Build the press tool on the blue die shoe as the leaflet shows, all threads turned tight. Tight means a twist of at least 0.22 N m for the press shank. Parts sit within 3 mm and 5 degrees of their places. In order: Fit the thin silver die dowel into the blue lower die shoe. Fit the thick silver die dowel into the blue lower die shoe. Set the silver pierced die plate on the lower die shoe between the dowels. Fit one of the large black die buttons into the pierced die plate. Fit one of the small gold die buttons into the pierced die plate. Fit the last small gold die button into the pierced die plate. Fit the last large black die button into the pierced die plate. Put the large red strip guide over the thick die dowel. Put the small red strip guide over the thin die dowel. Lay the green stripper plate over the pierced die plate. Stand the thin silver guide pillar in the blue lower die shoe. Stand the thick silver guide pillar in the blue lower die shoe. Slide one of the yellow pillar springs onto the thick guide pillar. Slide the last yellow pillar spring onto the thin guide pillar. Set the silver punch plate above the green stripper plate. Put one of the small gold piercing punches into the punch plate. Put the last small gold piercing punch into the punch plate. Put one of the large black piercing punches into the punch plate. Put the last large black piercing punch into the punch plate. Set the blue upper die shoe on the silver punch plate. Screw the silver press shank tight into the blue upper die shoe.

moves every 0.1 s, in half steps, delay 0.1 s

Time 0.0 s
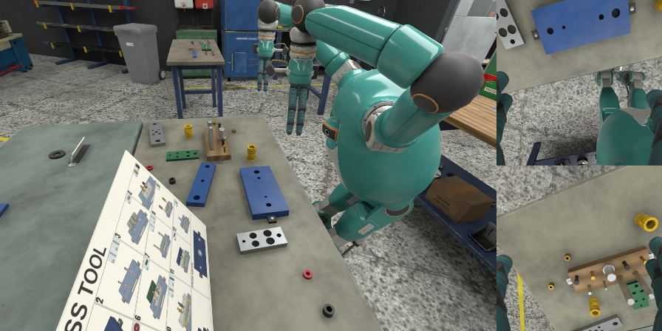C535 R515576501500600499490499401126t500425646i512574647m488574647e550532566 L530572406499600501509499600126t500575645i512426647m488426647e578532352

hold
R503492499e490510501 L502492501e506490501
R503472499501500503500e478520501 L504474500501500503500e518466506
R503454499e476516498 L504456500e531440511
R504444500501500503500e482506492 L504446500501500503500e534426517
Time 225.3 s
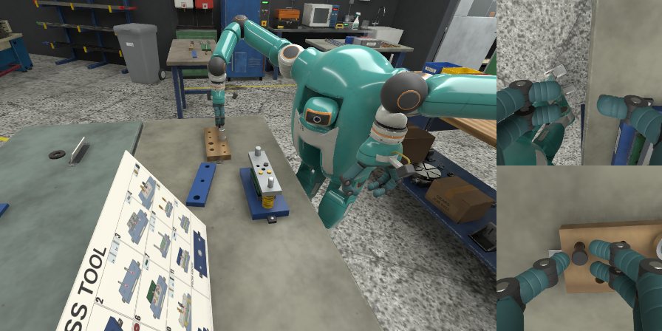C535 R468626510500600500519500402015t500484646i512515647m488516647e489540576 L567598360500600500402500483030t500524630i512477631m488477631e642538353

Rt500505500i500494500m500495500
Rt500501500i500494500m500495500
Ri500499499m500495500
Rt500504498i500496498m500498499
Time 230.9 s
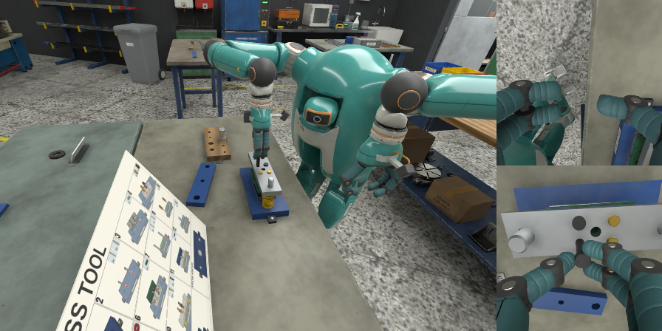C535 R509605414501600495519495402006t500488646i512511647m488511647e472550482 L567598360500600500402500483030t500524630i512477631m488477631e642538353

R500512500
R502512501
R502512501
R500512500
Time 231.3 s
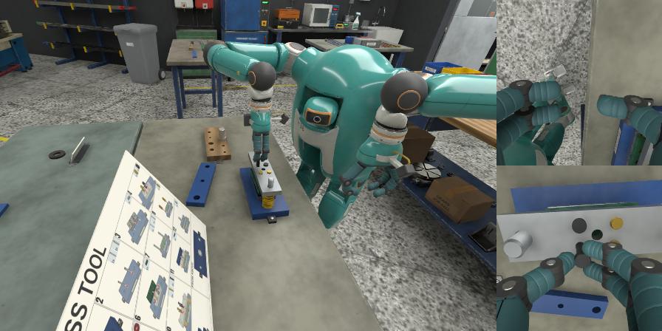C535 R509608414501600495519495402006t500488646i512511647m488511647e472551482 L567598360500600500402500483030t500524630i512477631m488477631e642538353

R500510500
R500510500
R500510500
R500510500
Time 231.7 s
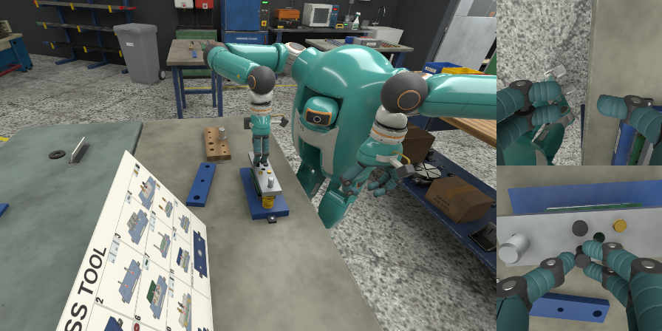C535 R509610414501600495519495402006t500488646i512511647m488511647e472553482 L567598360500600500402500483030t500524630i512477631m488477631e642538353

R500510500i500495499m500495498
R500508500
R500504500
R500502500
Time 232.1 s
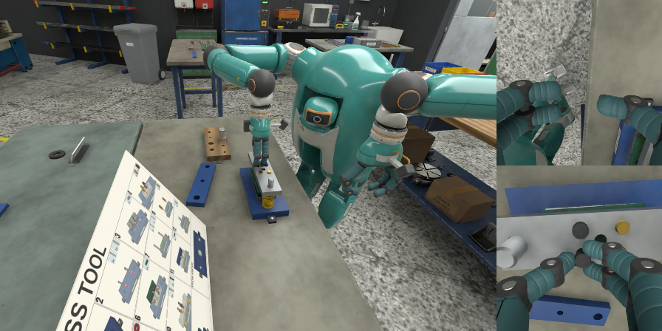C535 R509612414501600495519495402006t500488646i512511648m488511647e472554482 L567598360500600500402500483030t500524630i512477631m488477631e642538353

hold
Rt500503499i500497499m500498499
Rt500501500i500499500m500500501
Rt500498500i500502500m500502500
Rt500497500i500503500m500503500
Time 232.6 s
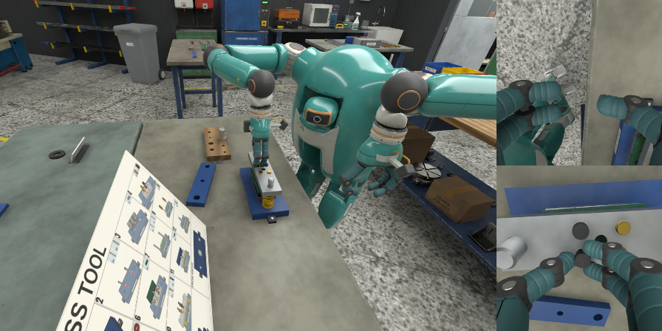C535 R509612414501600495519495402008t500488646i512512648m488512647e472554482 L567598360500600500402500483030t500524630i512477631m488477631e642538353

Rt500496499i500504499m500504499
Rt500493499i500509499m500508499
Rt500494500i500507499m500506500
Rt500496500i500504499
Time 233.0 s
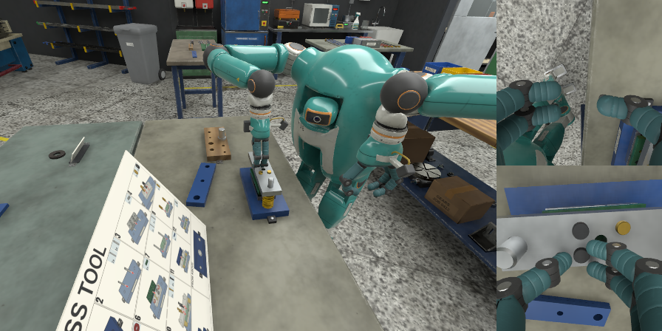C535 R509612414501600495519495402019t500482645i512518647m488517646e472554482 L567598360500600500402500483030t500524630i512477631m488477631e642538353

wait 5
Ri500499500
hold
hold
R498480499500498500500t500491500i500509500m500509500
R493462496500494500500t500483500i500517500m500517500
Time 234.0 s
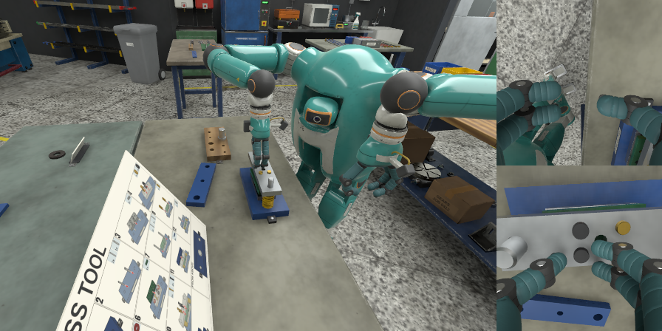C535 R509612414501600495519495402024t500479645i512519646m488520647e472553482 L567598360500600500402500483030t500524630i512477631m488477631e642538353

R480464486500486500500t500476500i500524500m500524500
R466480478502474501500t500479500i500522500m500521500
R448500470502460501500
R434516466502448501500i500507500
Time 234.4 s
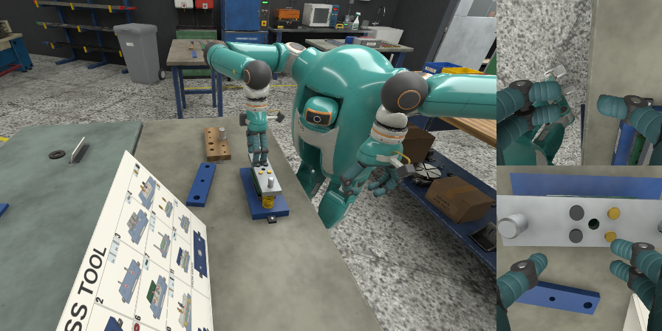C535 R503605410502600496534496406072t500455646i512544647m488544647e472551481 L567598360500600500402500483030t500524630i512477631m488477631e642538353

R427526474502442501500
R426526485502440501500
R426528496501438503500e495512504
R430528506501438503500e491510511
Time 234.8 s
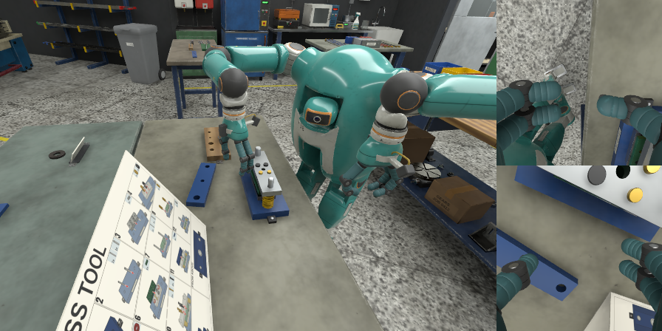C535 R489610406503600498566497425080t500451646i512548647m488547647e473555480 L567598360500600500402500483030t500524630i512477631m488477631e642538353

R428528516501438503500e489512519
R428528528501440503500
R434528538501442503500
R440532544501444503500
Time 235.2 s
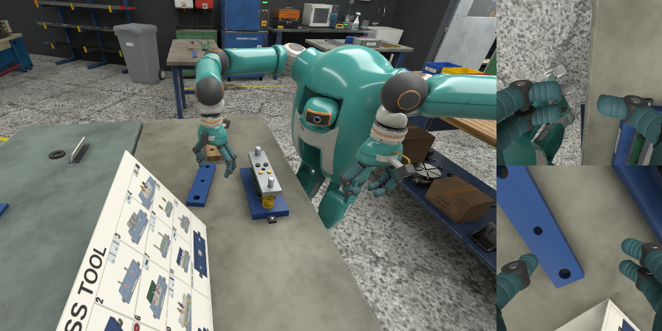C535 R472617410501600500594499467080t500451646i512548647m488547647e469559486 L567598360500600500402500483030t500524630i512477631m488477631e642538353

R456530537499458502500
R473526523499476502500
R488516509500490500500
R498506503500496500500
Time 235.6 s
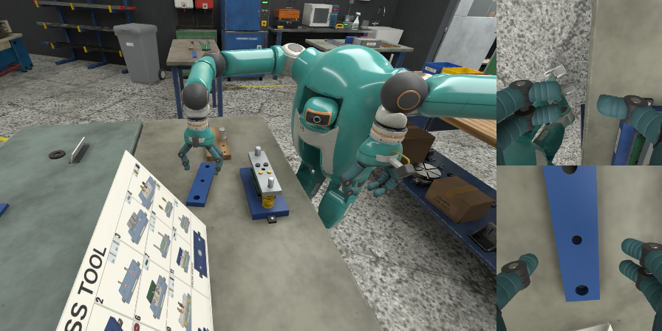C535 R463623417500600500600500493080t500451646i512548647m488547647e467562491 L567598360500600500402500483030t500524630i512477631m488477631e642538353

hold
hold
hold
R501514498t500506500i500495500m500495500
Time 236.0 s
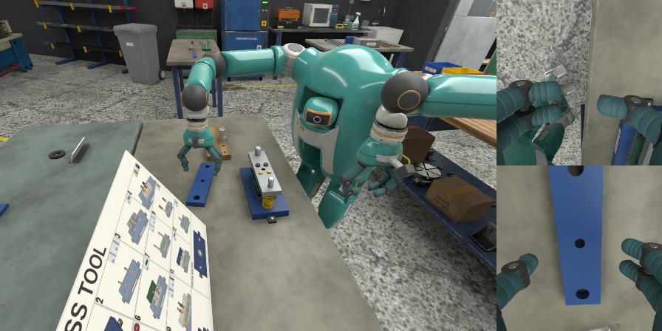C535 R463623417500600500600500494080t500451646i512548647m488547647e467562491 L567598360500600500402500483030t500524630i512477631m488477631e642538353

R502530497
R501538498
R501536498t500503500
R503532499500498500500t500512499i500490499m500490499
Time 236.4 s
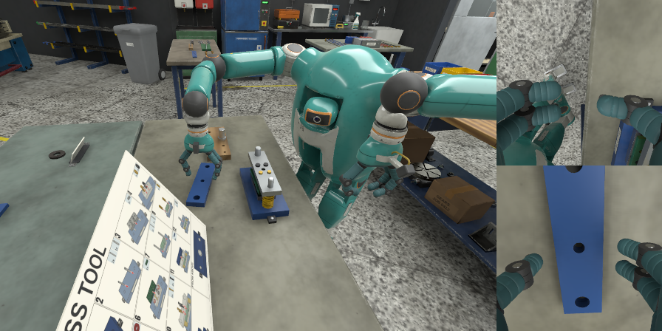C535 R463629416500600500600500494070t500456646i512543647m488543647e467566491 L567598360500600500402500483030t500524630i512477631m488477631e642538353

R503528499t500504500i500496500m500496500
R500522500t500516497i500486498m500486498
R499514502t500500501i500495500m500495500
R500506500t500499500i500495500m500495500
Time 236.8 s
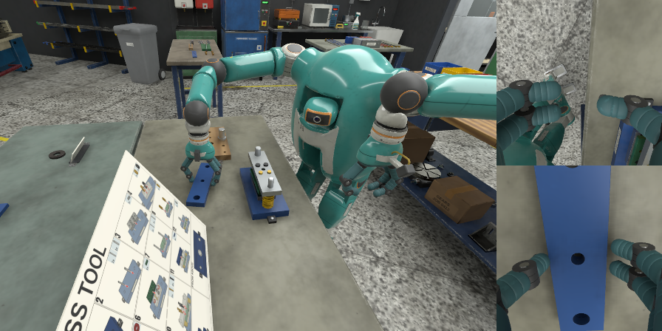C535 R463635416500600500600500494053t500465645i512535646m488534646e468568491 L567598360500600500402500483030t500524630i512477631m488477631e642538353

Rt500511498i500493499m500492499
R500502500t500528492i500483496m500482496
Rt500540484i500473492m500473492
Rt500538485m500473492
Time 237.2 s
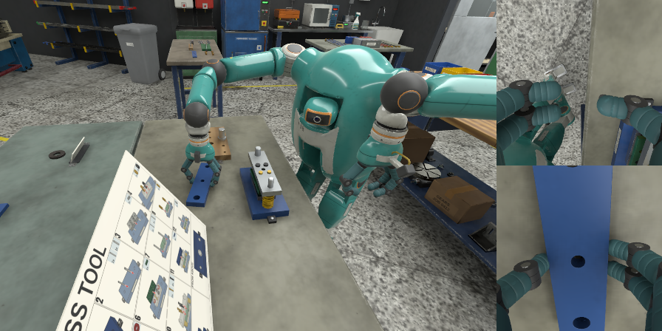C535 R463635416500600500600500494050t500466645i512533646m488533646e468568491 L567598360500600500402500483030t500524630i512477631m488477631e642538353

Rt500538485i500471492m500471492
Rm500471491
hold
R503498499
R502482497500504500500e500484496
R504464493500512500500
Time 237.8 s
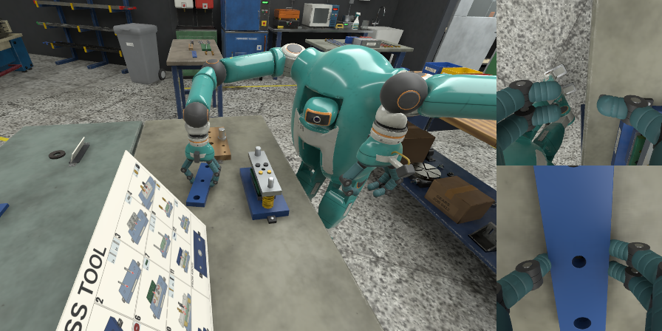C535 R463635416500600500600500494050t500466645i512533646m488533646e468568490 L567598360500600500402500483030t500524630i512477631m488477631e642538352

R506450478499528502500
R509442468499544502500
R514440464499556502500
R516446465500560500500
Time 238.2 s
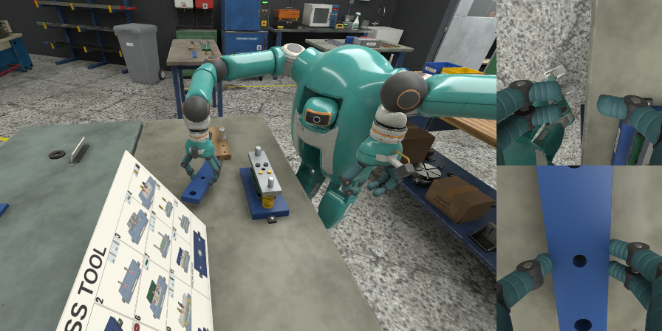C535 R465627412500600500595500469050t500467645i512533647m488533646e469563485 L567598360500600500402500483030t500524630i512477631m488477631e642538353

R518450464500560500500
R518458469502562501500e517478466
R520456470500562500500e518476469
R520456473500560500500e517478471
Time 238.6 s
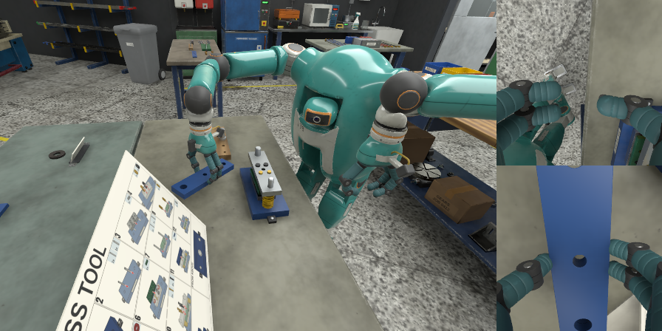C535 R469619404500600500571500430050t500467645i512533647m488533646e473559478 L567598360500600500402500483030t500524630i512477631m488477631e642538353

R522456474499560502500e517478475
R523460476500562500500e516478477
R524456479500562500500e516476477
R525456480500560500500e516476479
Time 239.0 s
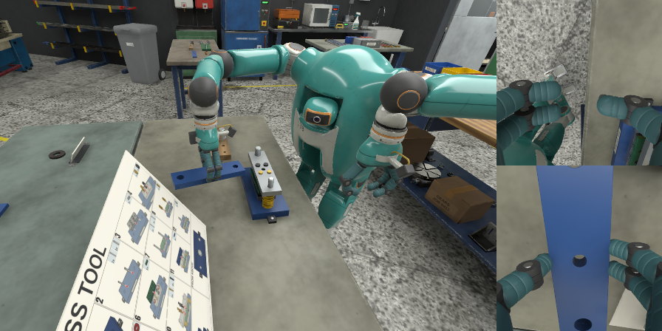C535 R474611399500600500533500405050t500467645i512533647m488533646e477555473 L567598360500600500402500483030t500524630i512477631m488477631e642538353

R529458482500562500500e515478481
R530460485500564500500e514478483
R530466487500562500500e512480486
R532466488499562502500e514478487
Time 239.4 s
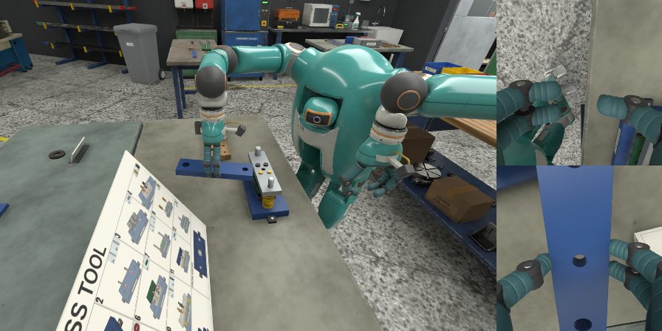C535 R480604395500600500486500401050t500467645i512533647m488533646e480551469 L567598360500600500402500483030t500524630i512477631m488477631e642538353

R533470491499564502500e513482489
R535472492500564500500e510482490
R537480496501564498500e508486491
R539482497500564500500e506488494
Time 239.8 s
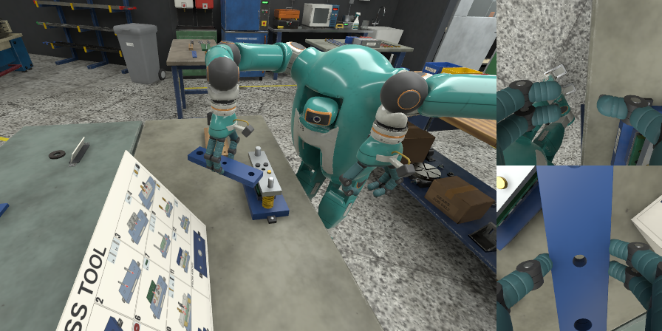C535 R487600393500600500442500418050t500467645i512533647m488533646e482549467 L567598360500600500402500483030t500524630i512477631m488477631e642538352

R540480498499566502500e506486497
R541484501498566499500e506488497
R539486504500562500500e505488499
R536488505500556500500e504488500
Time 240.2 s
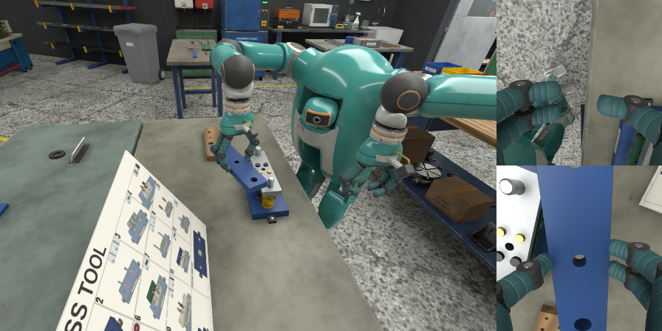C535 R495598393500600500411500455050t500467645i512533647m488533646e483546466 L567598360500600500402500483030t500524630i512477631m488477631e642538353

R529500505500542500500e501496498
R519506504498526499500e499502502
R508502502498512499500e499502502
Re500496500
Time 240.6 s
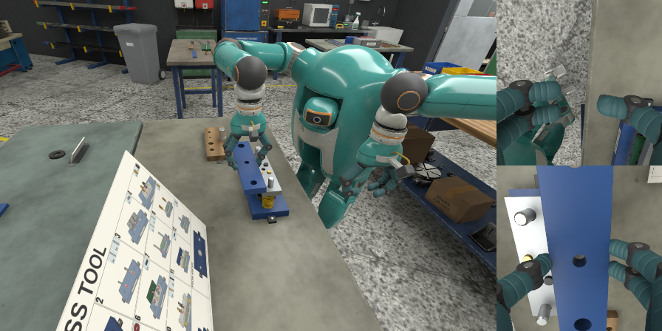C535 R501600393500600500402500480050t500467645i512533647m488533646e483547466 L567598360500600500402500483030t500524630i512477631m488477631e642537353

hold
hold
hold
Ri500470490m500470491
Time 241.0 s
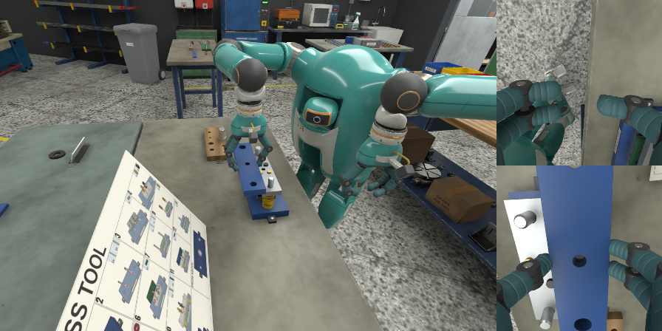C535 R501600393500600500402500481050t500467645i512533647m488533646e483547466 L567598360500600500402500483030t500524630i512477631m488477631e642538353

hold
hold
R515492518499500502500
R532494537
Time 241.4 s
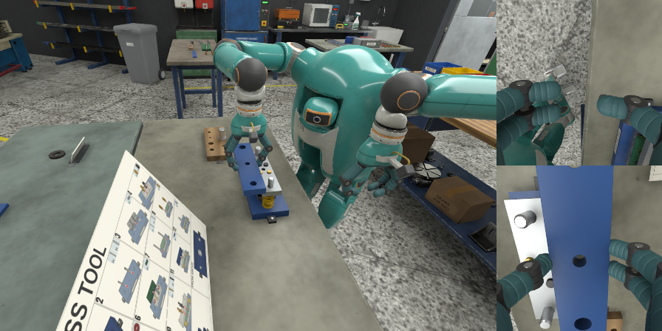C535 R502600395500600500402500481050t500467645i512534647m488533646e482547467 L567598360500600500402500483030t500524630i512477631m488477631e642538353

R548496558495500501500e474490538
R556496567492500502500e471488543
R548498558e479492532
R532502537497500501500e487498518
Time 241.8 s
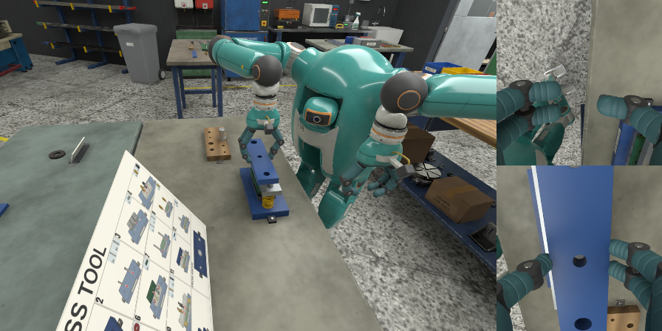C535 R512602407498600496402497481050t500467645i512533647m488533646e477546475 L567598360500600500402500483030t500524630i512477631m488477631e642538352

R515496518e495498509
Re499498502
hold
hold
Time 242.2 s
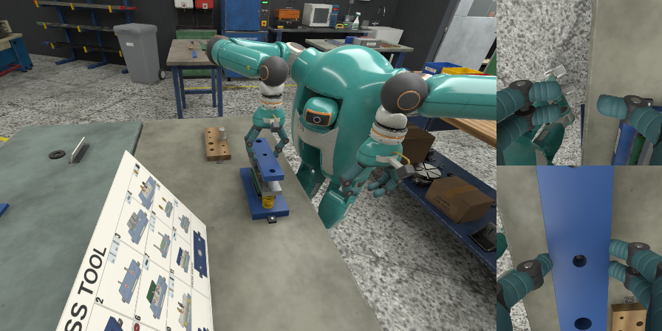C535 R514603409498600495402497481050t500467645i512533647m488533646e476546476 L567598360500600500402500483030t500524630i512477631m488477631e642538352

hold
hold
R503490499
hold
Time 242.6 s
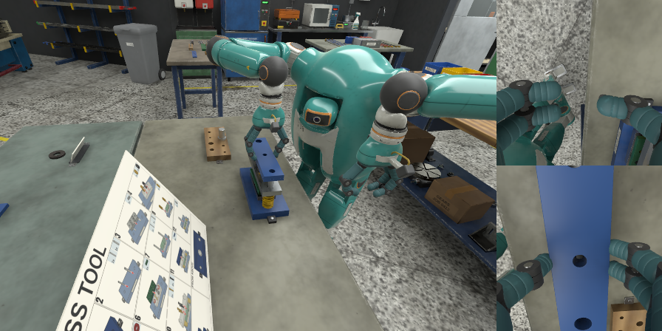C535 R514603409498600495402497481050t500467645i512533647m488533646e476546476 L567598360500600500402500483030t500524630i512477631m488477631e642538353

R502488501
hold
hold
hold
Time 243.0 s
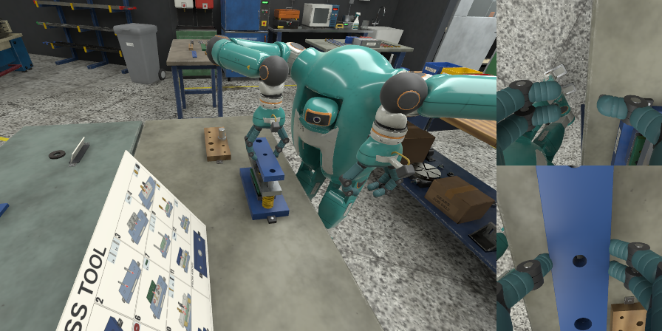C535 R514602409498600495402497481050t500467645i512533647m488533646e476546476 L567598360500600500402500483030t500524630i512477631m488477631e642538353

R502494501
R502498501
R502500501
R500498500
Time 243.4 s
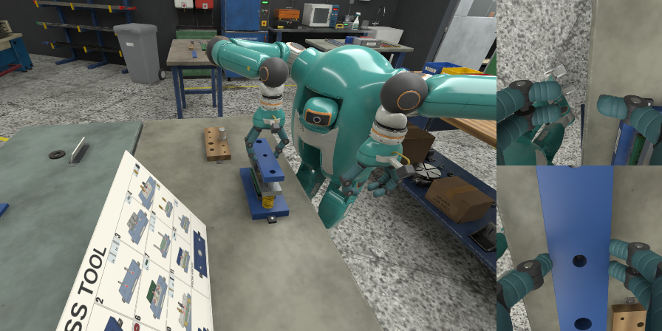C535 R514603409498600495402497481050t500467645i512533647m488533646e476547476 L567598360500600500402500483030t500524630i512477631m488477631e642538353

R502496501
R502496501
R502498501
R500500500
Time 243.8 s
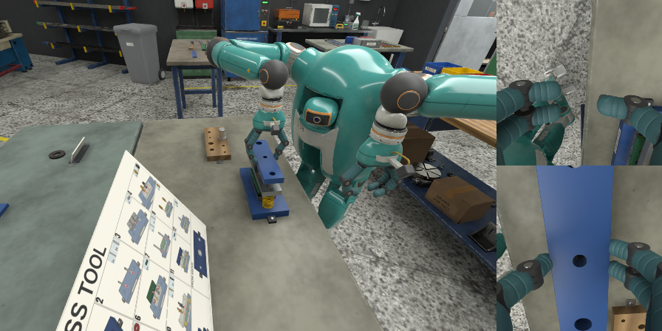C535 R514605409498600495402497481050t500467645i512534647m488533646e476548475 L567598360500600500402500483030t500524630i512477631m488477631e642538353

R502502501
R502502501
R502502501
R502502501e500500500
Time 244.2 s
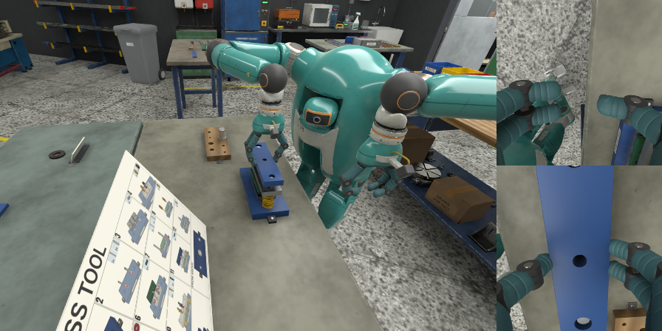C535 R514608409498600495402497481050t500467645i512534647m488533646e476549475 L567598360500600500402500483030t500524630i512477631m488477631e642538353

R502502501e500498500
R502500501
R502500501
R502502501
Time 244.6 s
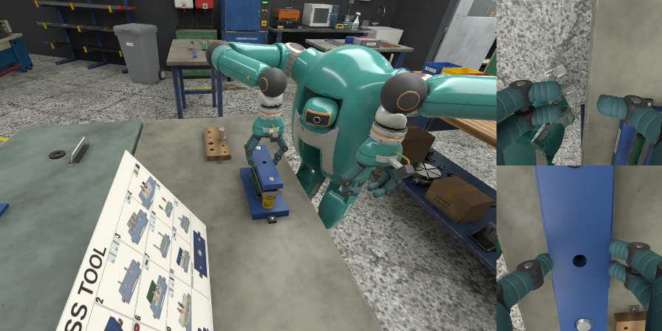C535 R514610409498600495402497481050t500467645i512534647m488533646e476550475 L567598360500600500402500483030t500524630i512477631m488477631e642538352

R502502501
R502500501
R502496501
R501496503
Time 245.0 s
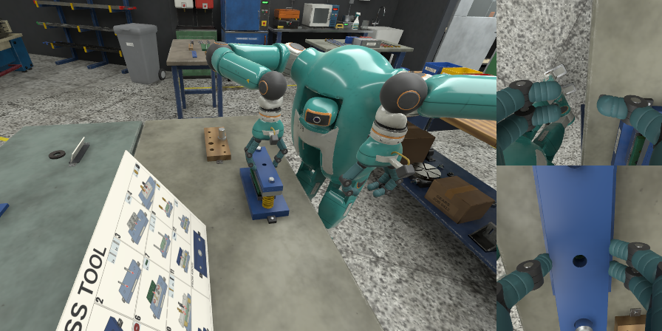C535 R514612409498600495402497481050t500467645i512534647m488533646e476551475 L567598360500600500402500483030t500524630i512477631m488477631e642538353

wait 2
R502504501t500519495i500484496m500484497
R502502501t500499500i500499500m500499500
Rt500498500i500501500m500501500
Rt500497500i500502500m500502500
Rt500497500i500503500m500503500
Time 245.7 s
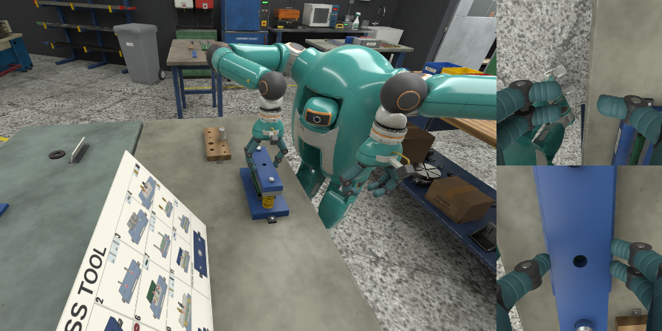C535 R514612409498600495402497481055t500465645i512536647m488536647e475551475 L567598360500600500402500483030t500524630i512477631m488477631e642538352

R500496500t500492500i500507500m500507500
R499476502500498500500i500507500m500507500
R496456502500496500500i500504500m500504500
R488452509500490500500t500498501m500501500
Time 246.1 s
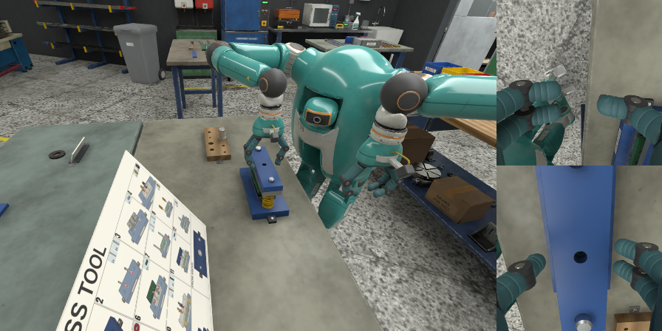C535 R514609409498600495402497480067t500458645i512542647m488542647e475550475 L567598360500600500402500483030t500524630i512477631m488477631e642538352

R476460518500482500500
R456472537500464500500e476484549
R441482554503448499500t500504500i500496500m500496500
R434490566503440499500t500512500i500488500m500488500
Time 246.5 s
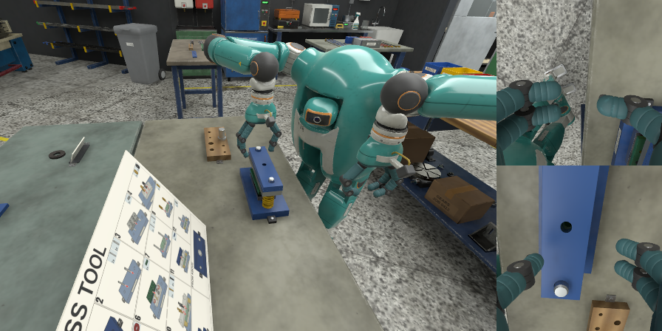C535 R505601417500600495411497455068t500457646i512542647m488542647e471546486 L567598360500600500402500483030t500524630i512477631m488477631e642538352

R435496569503436499500t500512500m500488500
R438504571502436501500t500512500i500488500m500488500
R444512574502434501500t500504499i500497499m500497499
R448516578502434501500t500516495i500487497m500488497
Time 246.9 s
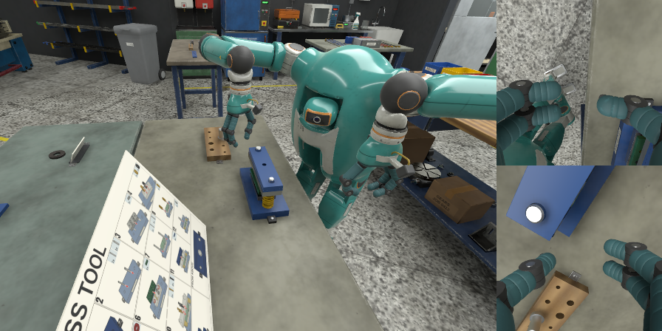C535 R491601432501600496442498419042t500471646i512529647m488529647e464549504 L567598360500600500402500483030t500524630i512477631m488477631e642538353

R451516580502434501500t500502500i500498500m500498500
R456514581502434501500t500513497i500490498m500490498e497502586
R461514584503434502500t500497502i500500501m500500501
R466516587503434502500t500507499i500494499m500494499
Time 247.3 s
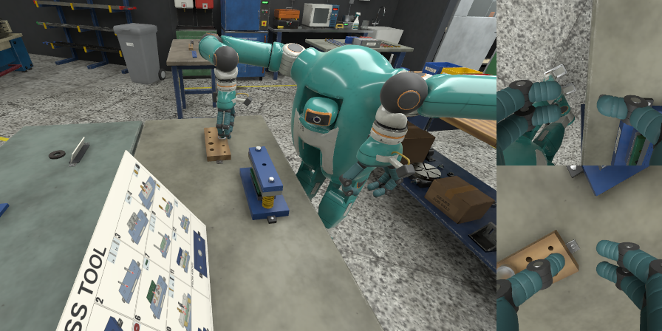C535 R481605450501600498487498401025t500480643i512522645m488522645e463550524 L567598360500600500402500483030t500524630i512477631m488477631e642538353

R471516587502434501500t500494502i500503501m500503501
R476514590502434501500
R481516593502434501500
R484516592502436501500
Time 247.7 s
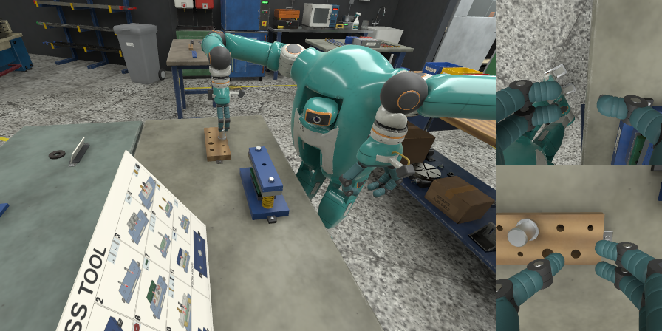C535 R475609470501600500536499407032t500475645i512524646m488524646e467550545 L567598360500600500402500483030t500524630i512477631m488477631e642538353

R488518588500442500500
R493522568500456500500
R497522542500472500500
R499514518502486501500
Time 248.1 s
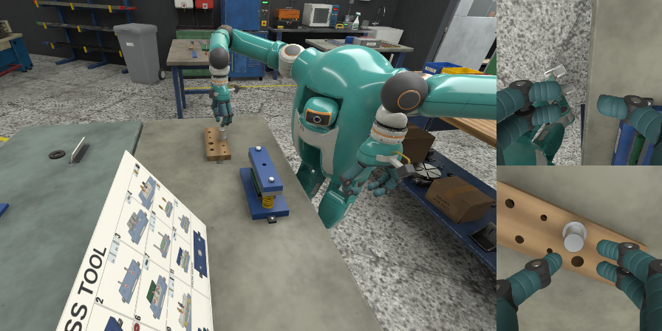C535 R474613485500600499565499424033t500475645i512524646m488524646e474548559 L567598360500600500402500483030t500524630i512477631m488477631e642538353

hold
hold
hold
R500500500
hold
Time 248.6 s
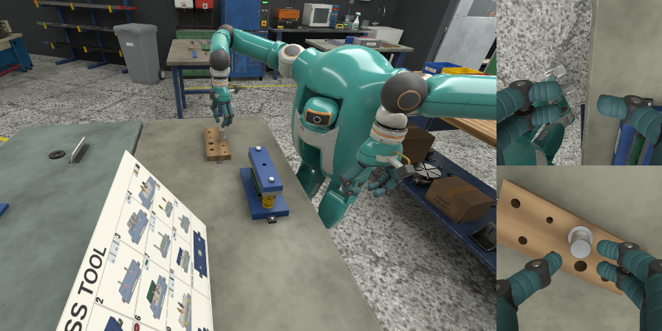C535 R473614486500600500566500425033t500475645i512524646m488524646e474548560 L567598360500600500402500483030t500524630i512477631m488477631e642538353

hold
hold
hold
R498502499
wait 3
R500512500
R501526498
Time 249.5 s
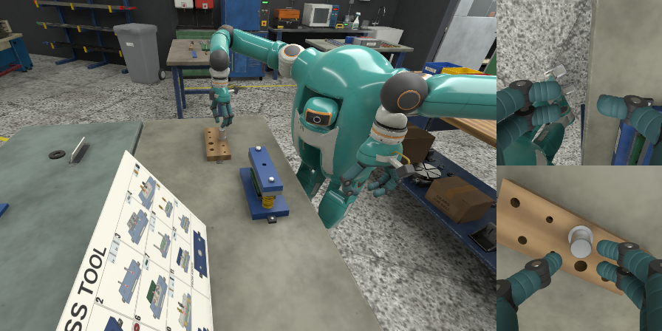C535 R473614485500600500566500425033t500475645i512524646m488524646e474548559 L567598360500600500402500483030t500524630i512477631m488477631e642538353

R501532498
R500532500t500504500i500497500m500497500
R500528500t500511500i500489500m500489500
R500518500498500499500
